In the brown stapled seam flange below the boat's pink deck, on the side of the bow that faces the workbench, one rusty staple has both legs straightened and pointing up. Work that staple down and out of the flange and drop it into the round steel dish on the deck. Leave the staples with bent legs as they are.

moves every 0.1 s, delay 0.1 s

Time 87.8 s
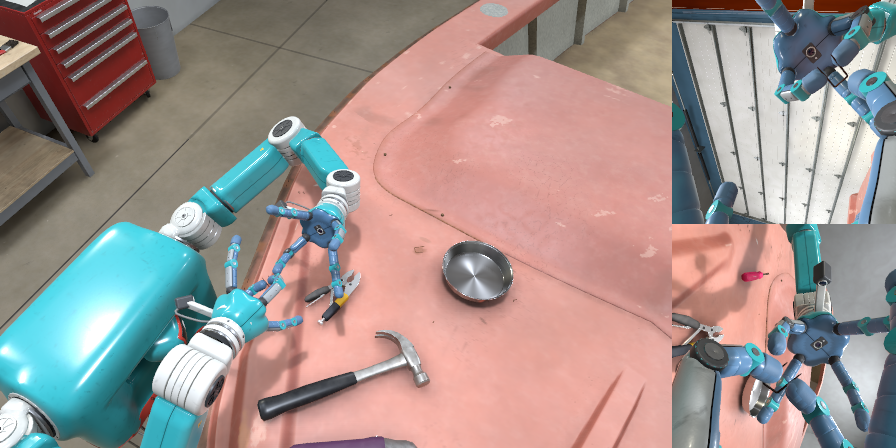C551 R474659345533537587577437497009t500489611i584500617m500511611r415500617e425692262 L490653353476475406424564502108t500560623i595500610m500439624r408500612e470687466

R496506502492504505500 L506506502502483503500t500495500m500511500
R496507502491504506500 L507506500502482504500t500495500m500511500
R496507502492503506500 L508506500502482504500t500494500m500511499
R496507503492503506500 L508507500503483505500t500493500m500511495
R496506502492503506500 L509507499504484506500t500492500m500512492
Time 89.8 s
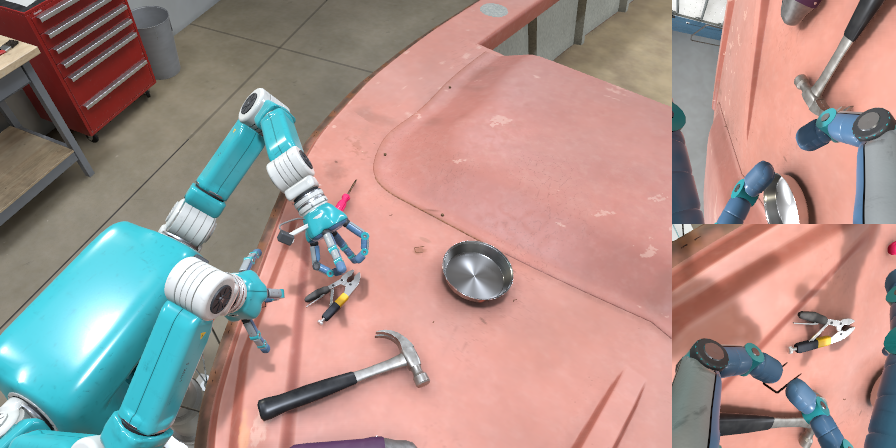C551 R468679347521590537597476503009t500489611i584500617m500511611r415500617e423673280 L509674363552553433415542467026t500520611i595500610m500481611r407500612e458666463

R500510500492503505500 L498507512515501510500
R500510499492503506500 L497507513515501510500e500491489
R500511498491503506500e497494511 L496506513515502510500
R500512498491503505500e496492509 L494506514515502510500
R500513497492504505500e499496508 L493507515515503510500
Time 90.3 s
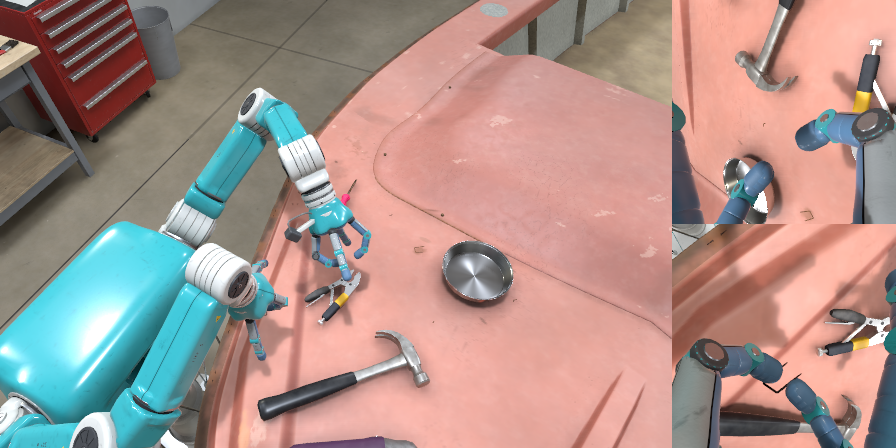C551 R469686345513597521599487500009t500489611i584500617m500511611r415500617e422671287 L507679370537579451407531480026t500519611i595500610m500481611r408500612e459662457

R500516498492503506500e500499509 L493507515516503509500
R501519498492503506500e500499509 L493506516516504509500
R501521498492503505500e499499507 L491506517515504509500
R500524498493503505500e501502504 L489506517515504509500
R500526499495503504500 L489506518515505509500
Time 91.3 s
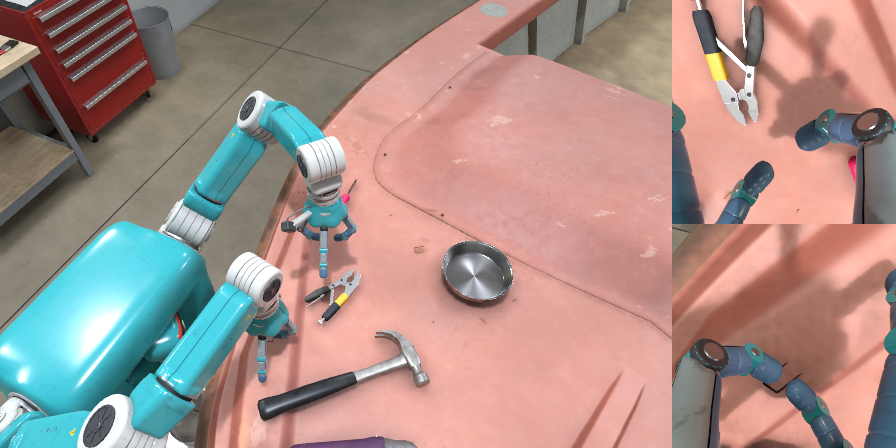C551 R469708343500600500600500493009t500489611i584500617m500511611r415500617e425675289 L496688389501600497400502506026t500519611i595500610m500481611r408500612e460658449

hold
L499498500500500500500
L499498500
Rt500502499m500494496
hold
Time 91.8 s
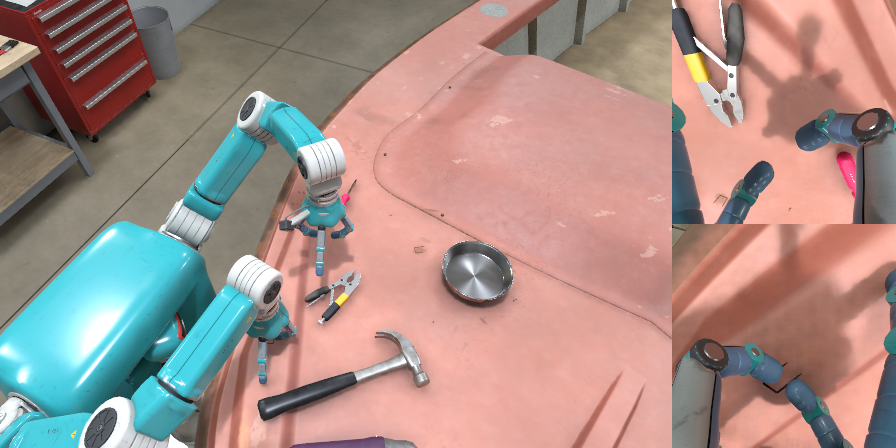C551 R469709343500600500600500493009t500489611i584500617m500511611r415500617e425675289 L495688390500600500400500507026t500519611i595500610m500481611r408500612e460658449

R499499501 L500499500
hold
R499498501 L499499500
hold
hold
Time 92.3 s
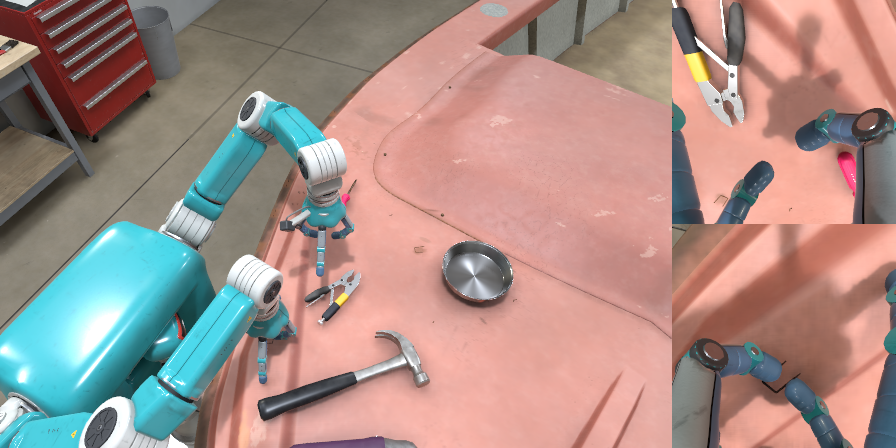C551 R469709343500600500600500493009t500488612i584500617m500511611r415500617e425675289 L495688390500600499400500507026t500519611i595500610m500481611r408500612e460658449

hold
R500501500
R501503500
R501504500
R502504500
R502504500
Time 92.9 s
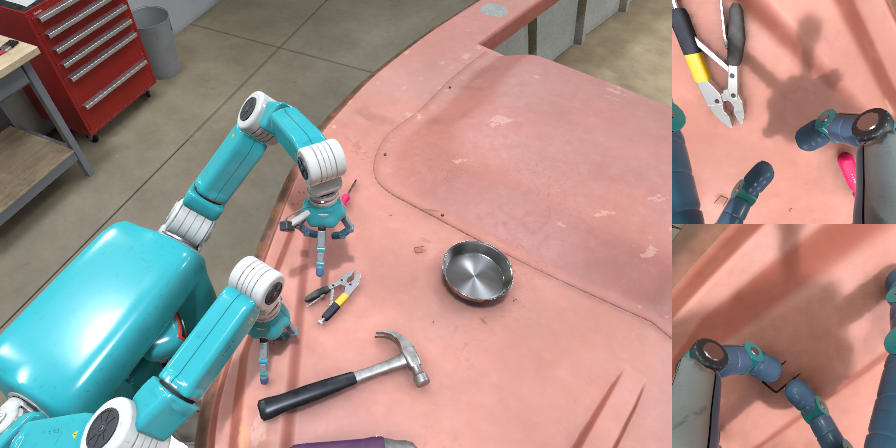C551 R470711343500600500600500493009t500488612i584500617m500511611r415500617e425676289 L495688390500600499400500507026t500519611i595500610m500481611r408500612e460658449

R502503501t500504497m500495497
R500498500
R500498500
hold
hold
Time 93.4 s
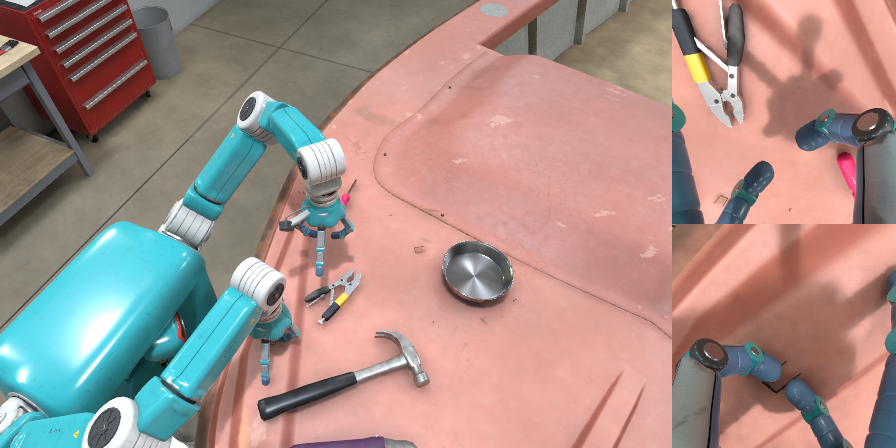C551 R471711343500600500600500493009t500488611i585500617m500511611r415500617e426676289 L495688390500600499400500507026t500519611i595500610m500481611r408500612e460658449

hold
hold
R501500500
R501501500
hold
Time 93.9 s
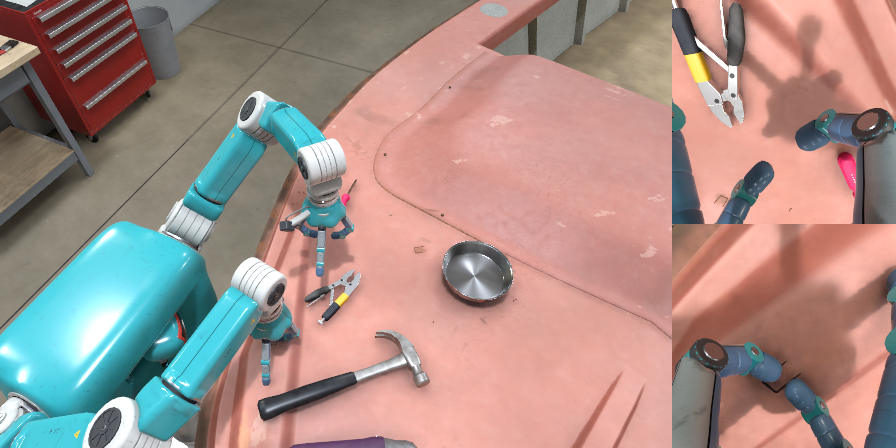C551 R471711343500600500600500493009t500488611i585500616m500511611r415500617e426676289 L495688390500600499400500507026t500519611i595500610m500481611r408500612e460658449

R500502500t500503498m500497498
Rt500501499m500499499r501500500
Rt500499500m500501500r501500500
Rt500497500m500502500
Rt500496500i499500500m500504500r501500501
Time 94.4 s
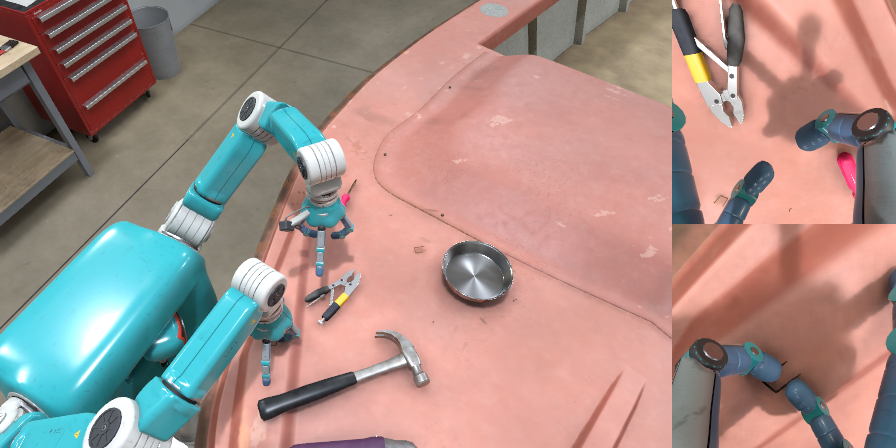C551 R471711343500600500600500493011t500487611i586500616m500511611r414500616e426676289 L495688390500600499400500507026t500519611i595500610m500481611r408500612e460658449

Rt500495500m500505500r499500500
Rt500493500i503500498m500508500r497500498
Ri508500495r495500497
Ri508500495r494500496
Ri507500495r493500495
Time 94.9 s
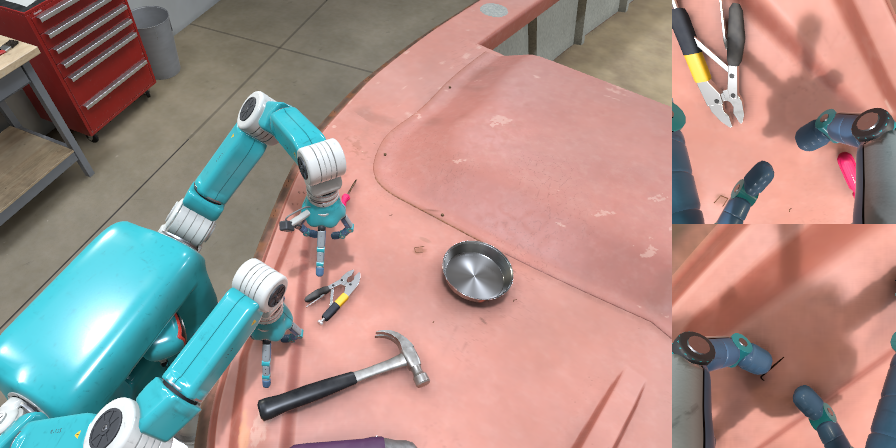C551 R471712343500600500600500493026t500479611i592500612m500519610r408500612e426676289 L495688390500600499400500507026t500519611i595500610m500481611r408500612e460658449

Ri505500496m500502501r493500494
R499497501r497500497
R499496501i501500499r499500499
R499492501
R499487500
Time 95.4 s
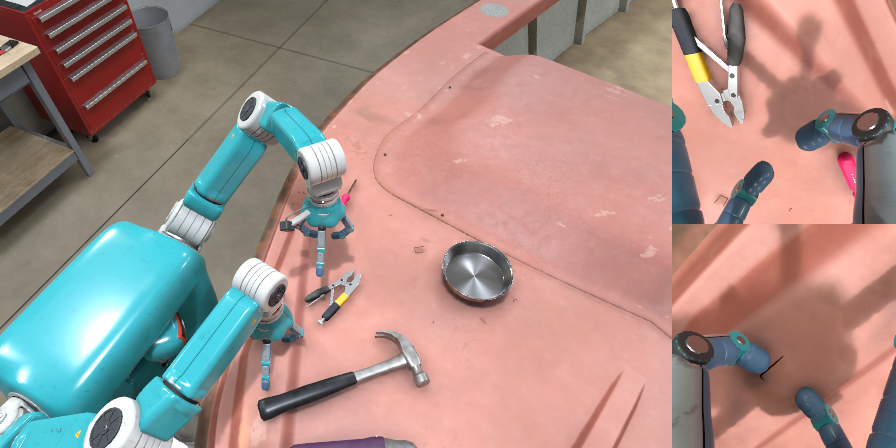C551 R471710343500600500600500493029t500479611i596500609m500521611r403500608e426676290 L495688390500600499400500507026t500519611i595500610m500481611r408500612e460658449

R499481500
R499478501e494488511
R499484501e495489509
hold
hold
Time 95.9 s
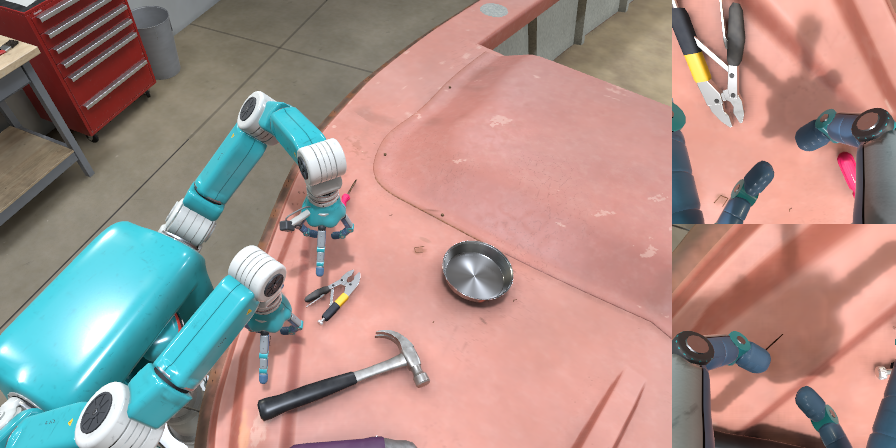C551 R471703343500600500600500493029t500479611i596500609m500521611r403500608e423672293 L495688390500600499400500507026t500519611i595500610m500481611r408500612e460658449

hold
hold
R495491494 L496499495
R490483486501500498500 L492499488
R484477476502500496500 L486499477500499500500
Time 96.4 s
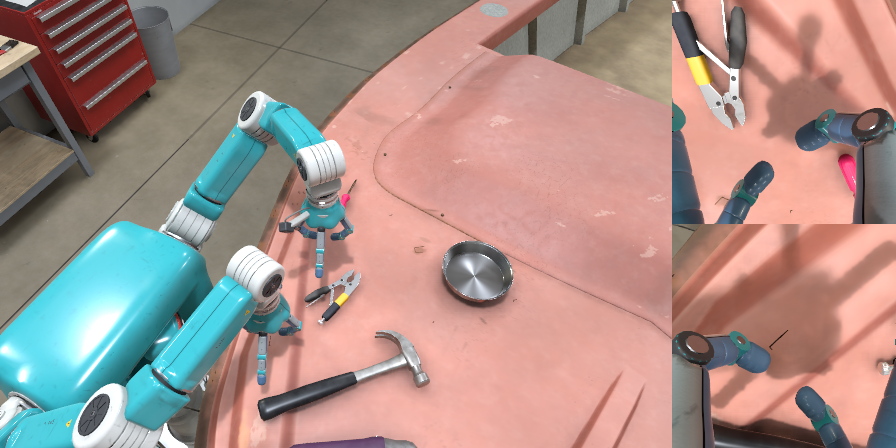C551 R469700340501600500600499493029t500479611i596500609m500521611r403500608e422670289 L494688388500600499400500507026t500519611i595500610m500481611r408500612e460658448

R478476467503500494500 L481500468
R474477463504500492500 L478501464500499500500e498489476
R472480462505500491500 L478502464500499500500e497488475
R472482462505500490500 L478502464500499500500e498490474
R472483462505500490500 L479503465500499500500e498492473
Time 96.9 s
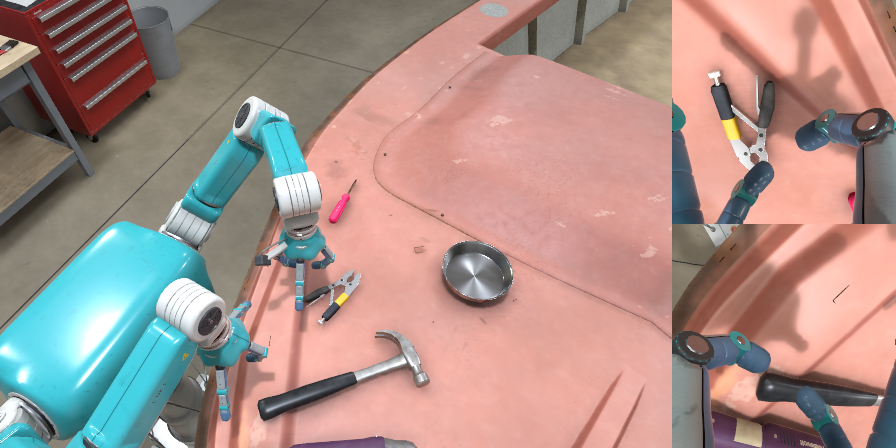C551 R457688320517598509598484492029t500479611i596500609m500521611r403500608e410666262 L483689368500600500400500505026t500519611i595500610m500481611r408500612e460652435

R472484461505500490500 L480505465500499500500e497493472
R471485461505500490500 L480506465500499500500e497494472
R471486461506500490500 L480508466500498500500e497495472
R471487462506500490500 L480511468e497497473
R476490468504500492500 L484513474e499499479
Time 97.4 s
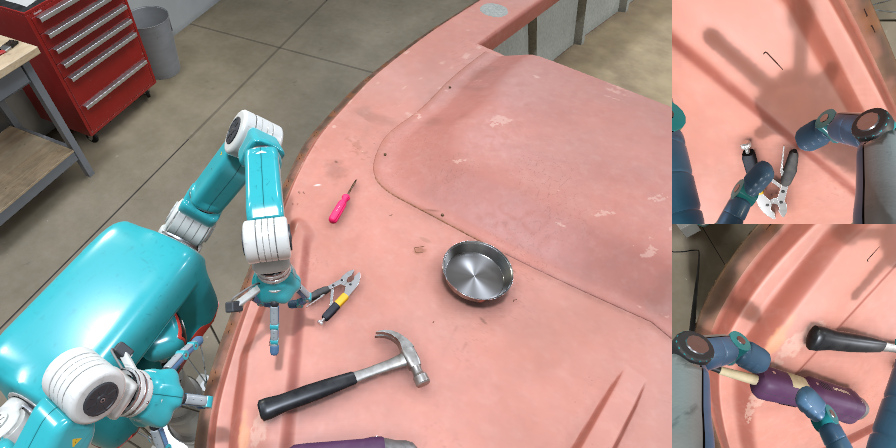C551 R442681298536591520593466489029t500479611i596500609m500521611r403500608e389670237 L473694349500600501400500502026t500519611i595500610m500481611r408500612e458649419

R482492476503500494500 L489514482e500501486
R490494488 L495513491e501501492
R497497497500500499500 L498511497
R500499501 L499506500
hold
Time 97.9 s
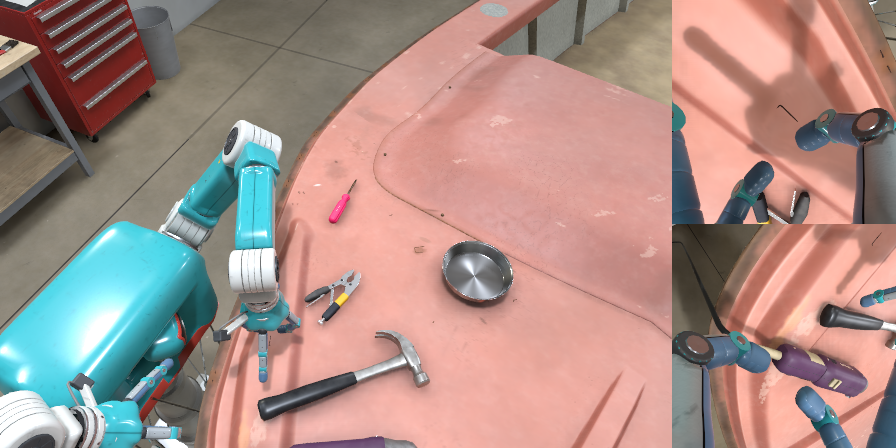C551 R438679292541588522591460488029t500479611i596500609m500521611r403500608e381673232 L470701343500600500400500502026t500519611i595500610m500481611r408500612e459650414

L499498500
hold
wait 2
L499503500
L499508499500501500500
L500513499
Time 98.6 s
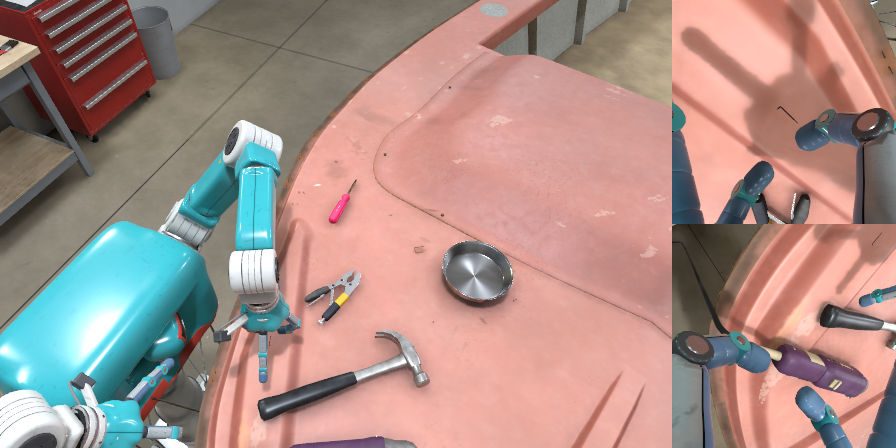C551 R438679292541588522591461488029t500479611i596500609m500521611r403500608e381673232 L470702343500600500400500503026t500519611i595500610m500481611r408500612e460650414

L500515500500501500500
L499513500
L499510500500501500500
L499507500
L499505500
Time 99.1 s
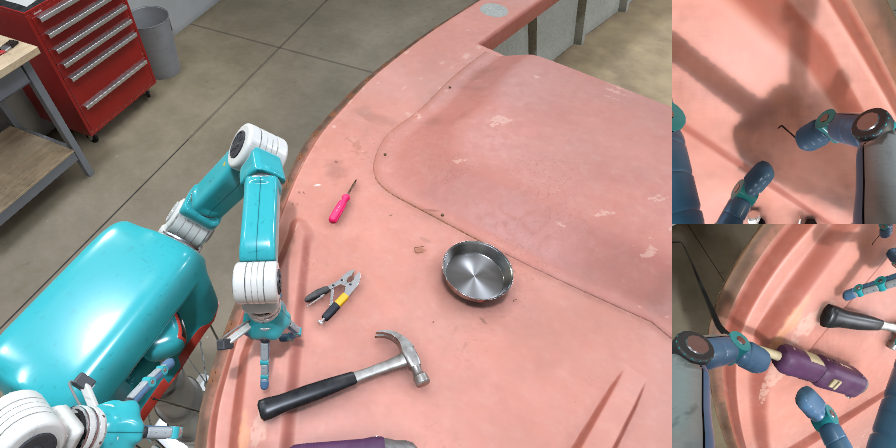C551 R438679292541588522591461488029t500479611i596500609m500521611r403500608e381673232 L470709342500600500400500504026t500519611i595500610m500481611r408500612e462652414

hold
hold
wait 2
L499499501
L499500501499500500500
L499501501
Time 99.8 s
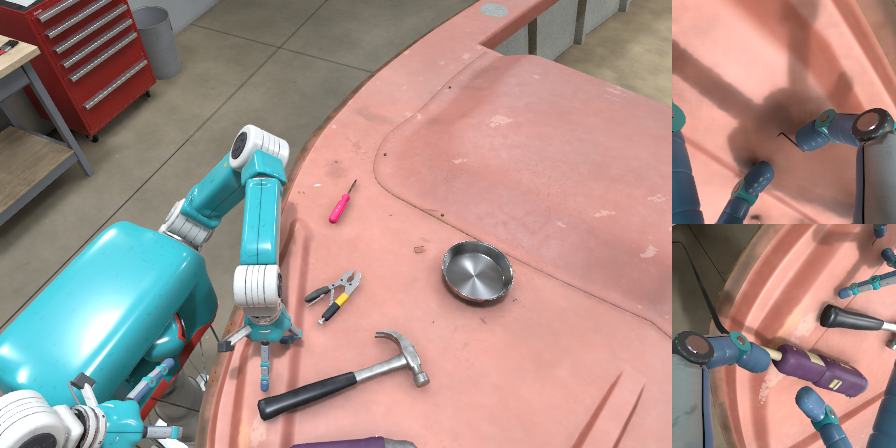C551 R438679292541588522591461488029t500479611i596500609m500521611r403500608e381673232 L470711342500600500400500505026t500519611i595500610m500481611r408500612e462652414

L499502501
L499502500
L499502500
L499502500r496500496
L499498501m500499501r496500496
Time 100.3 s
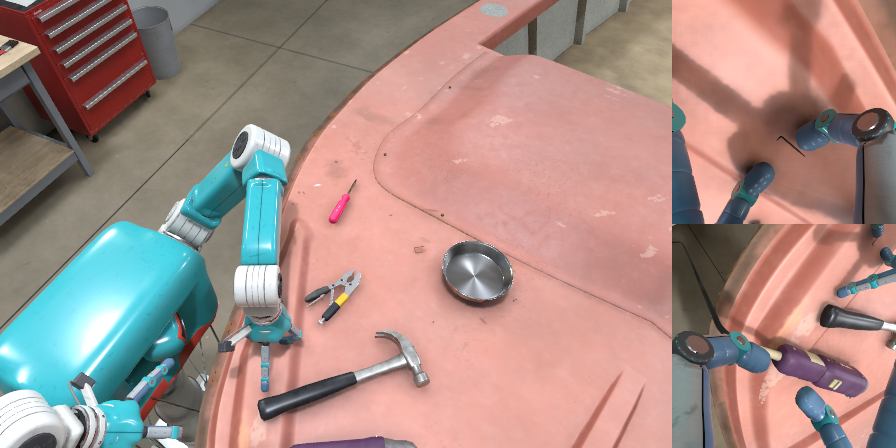C551 R438679292541588522591461488029t500479611i596500609m500521611r403500608e381673232 L470712342500600499400500505025t500519611i595500610m500481610r407500612e463652415

hold
Lr497500497
L499499500r498500498
hold
Lr498500498
L499499500500500499500t500499499i501500499m500501499r496500496
L499500500500500496500t500497498i500500499m500505497r497500497
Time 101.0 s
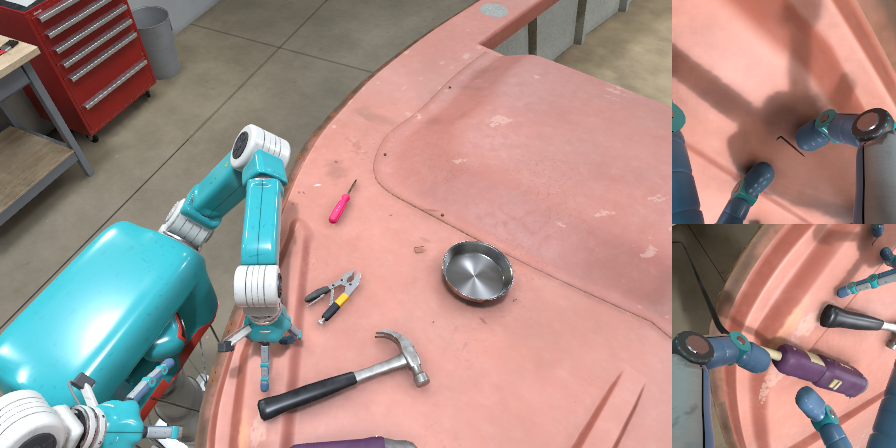C551 R438679292541588522591461488029t500479611i596500609m500521611r403500608e381673232 L470712342500600500400500505025t500519611i595500610m500481611r408500612e462652414

L499501500500500494500t500494497i497500502m500509495r499500500
L499501500500500494500t500494497i495500504m500510495r503500502
L499500501499500495500t500495498i495500504r505500504
Lt500503503i507500494m500495504r496500497
Li506500495r497500498
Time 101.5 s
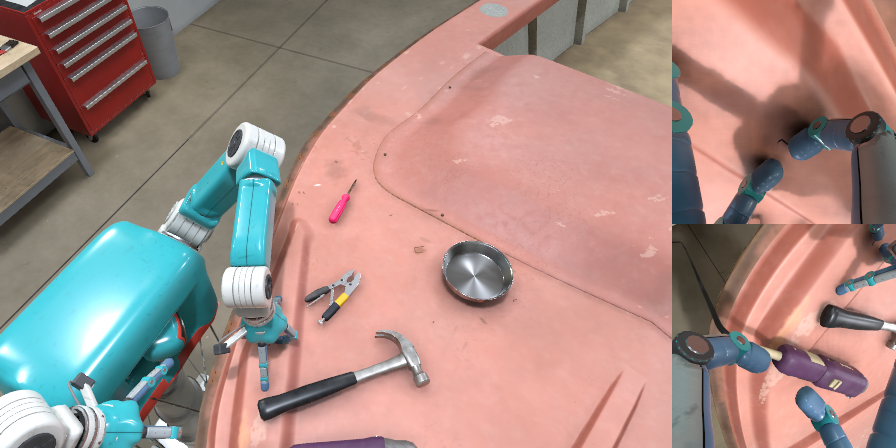C551 R438679292541588522591461488029t500479611i596500609m500521611r403500608e381673232 L470712342510600499401510504009t500513608i590500614m500491606r408500612e460650415

Li506500495r497500497
Lr497500497
Lr497500497
Lm500498501r499500499
Lt500496501m500504501
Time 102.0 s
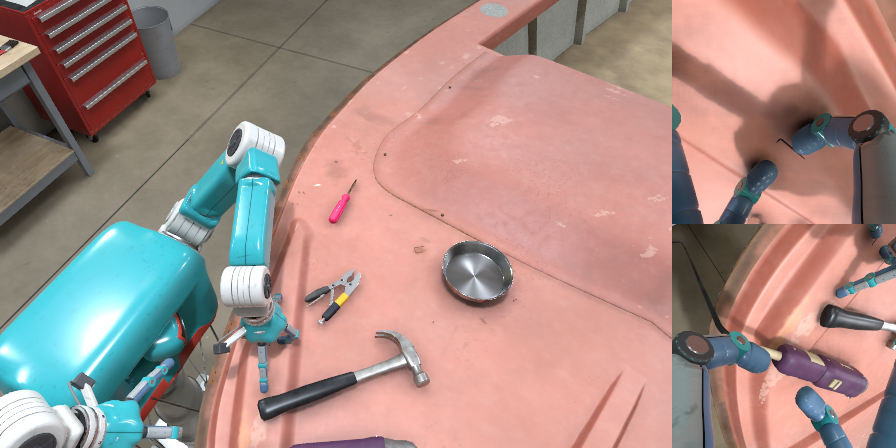C551 R438679292541588522591461488029t500479611i596500609m500521611r403500608e381673232 L470712342509600499401509504019t500516611i597500608m500484610r403500608e460650415

L499500500
Lt500496500
Lt500496500m500505500
L500500500t500496500m500505500
Lt500499500m500501500
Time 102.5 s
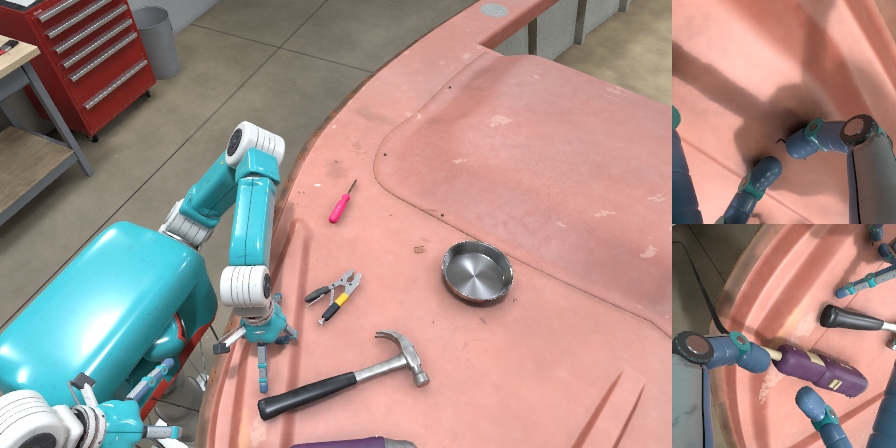C551 R438679292541588522591461488029t500479611i596500609m500521611r403500608e381673232 L470712342509600499401509504009t500511611i597500608m500489611r403500608e460650415

Lt500499498i499500501m500503497r502500502
Lt500497497i496500504m500505496r505500504
Li494500505r505500504
L499499501i494500505r505500504
Li495500504r505500504
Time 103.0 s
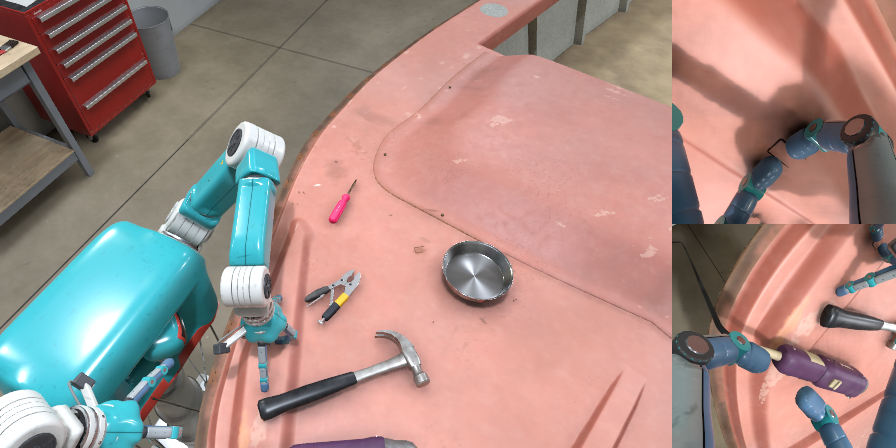C551 R438679292541588522591461488029t500479611i596500609m500521611r403500608e381673232 L470712342509600499401509504009t500511611i592500612m500489611r407500611e460650415

Li495500504r505500504
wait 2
L499497500r505500504
L499494500
L499492500i497500502r505500504
L498490500r506500504
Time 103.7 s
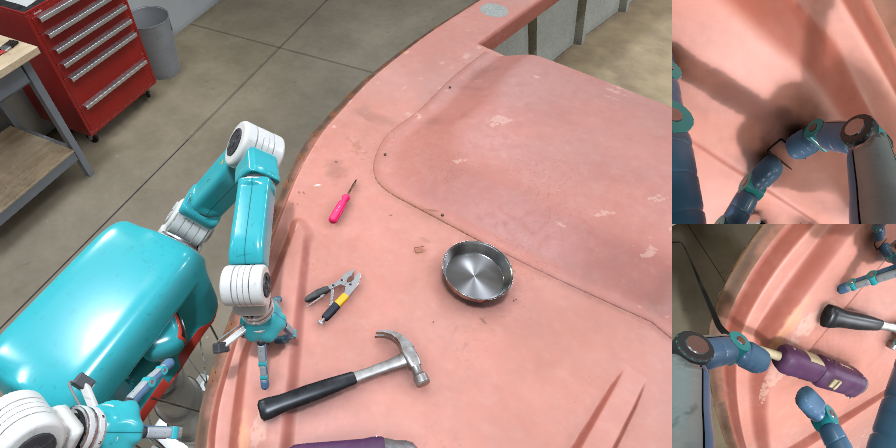C551 R438679292541588522591461488029t500479611i596500609m500521611r403500608e381673232 L470711342509600499401509505009t500511611i588500615m500489611r411500615e460650415

L498489500
L498489501i498500501r502500501
L499489501i497500502r502500501
L499489500i497500502r502500501
L498492500i497500502r503500502
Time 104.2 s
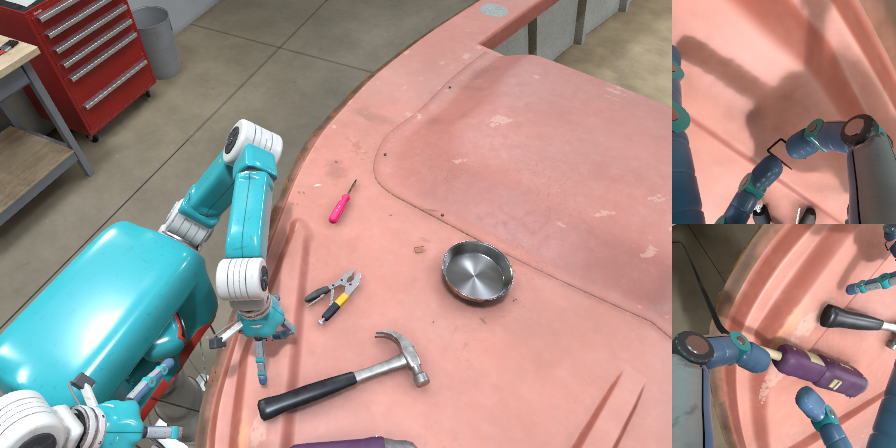C551 R438679292541588522591461488029t500479611i596500609m500521611r403500608e381673232 L470705342509600499401509504009t500511611i585500617m500489611r417500618e459649415

hold
hold
hold
L506488503500500497500
L513476506499499495500
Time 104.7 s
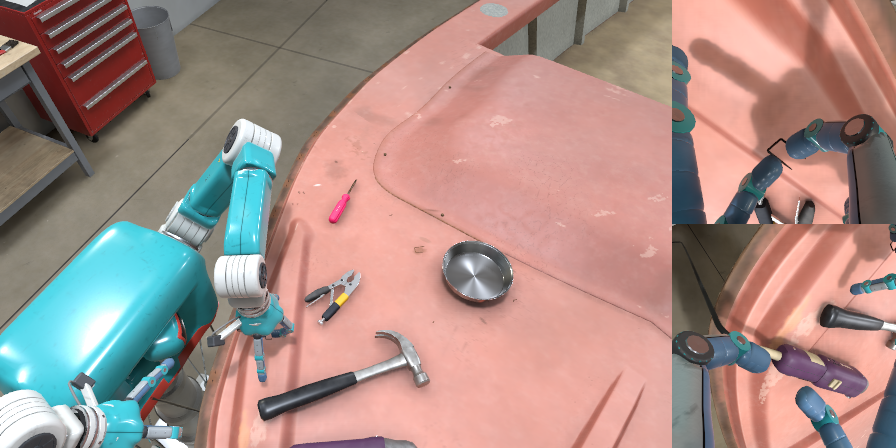C551 R438679291541588522591461488029t500479611i596500609m500521611r403500608e381673232 L471702343511599499401511504009t500511611i583500619m500489611r419500620e458649415

L520468509498498492500e492494509
L527464511498497490500e491493509
L531464512498497490500e494496508
L534469513498497490500e497499508
L538474515498498490500e500500508
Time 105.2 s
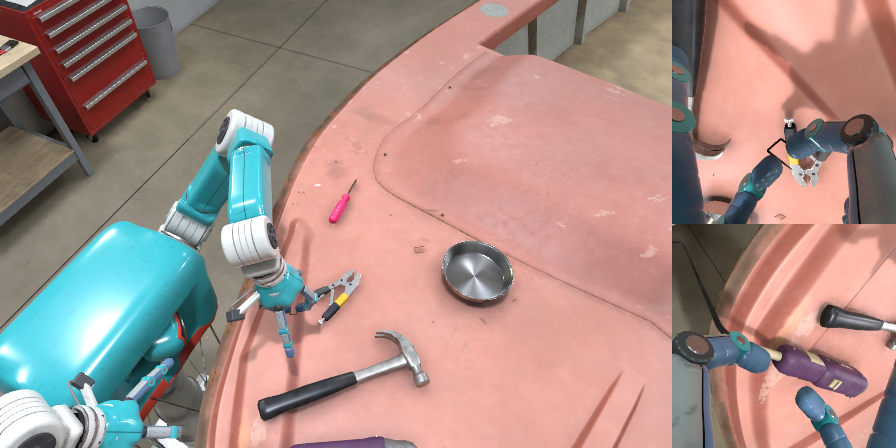C551 R438679291541588522591461488029t500479611i596500609m500521611r403500608e381673232 L486685349528596497404528499009t500511611i582500619m500489611r419500620e455647420

L541479516498498491500
L543485517499498491500
L544491518500499491500
L544496517500500492500
L545500517500500493500
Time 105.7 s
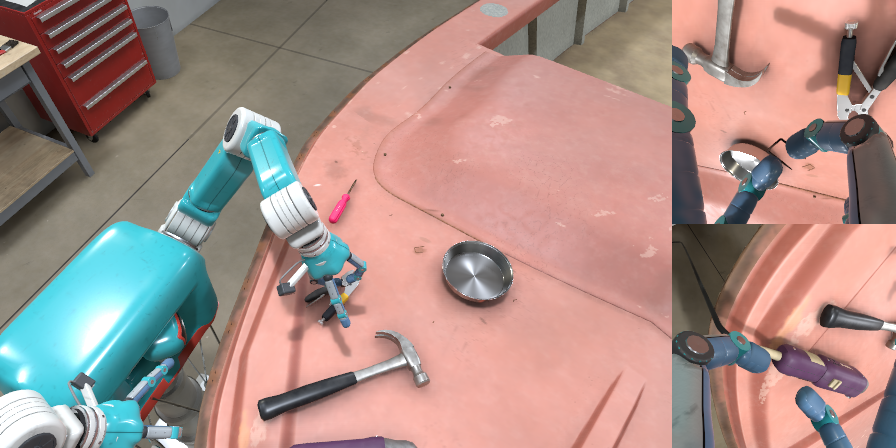C551 R438679292541588522591461488029t500479611i596500609m500521611r403500608e381673232 L511678359543590496410543496009t500511611i582500619m500489611r419500620e459650424

L545503517500500494500e510509505
L545506516500500494500e511509504
L544508515500501494500e513511503
L544510516500502495500e514513502
L545512516501502495500
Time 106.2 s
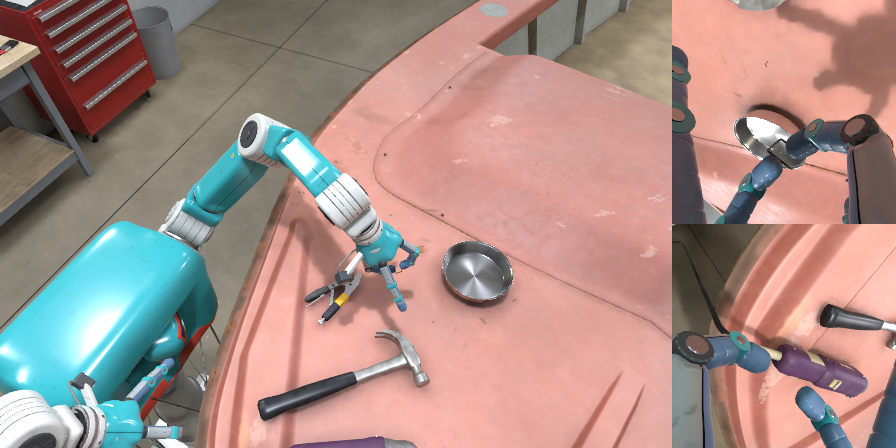C551 R438679291541588522591461488029t500479611i596500609m500521611r403500608e381673232 L537682368552585496415552498009t500511611i582500619m500489611r419500620e466656426

L544512515501502495500
L544513515501502495500
L543514515501502495500
L543515514501503495500
L542515513501504495500
